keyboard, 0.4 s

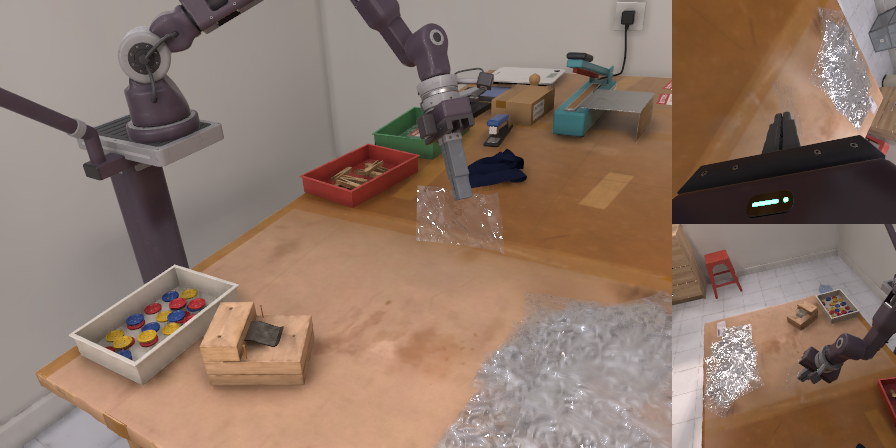R 165 419 870, 12 86 -50, 22 -51 -83, 2. Camera 529, -5 46 88, 99 11 0

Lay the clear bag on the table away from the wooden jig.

> d11 f41 w28 q2 x1
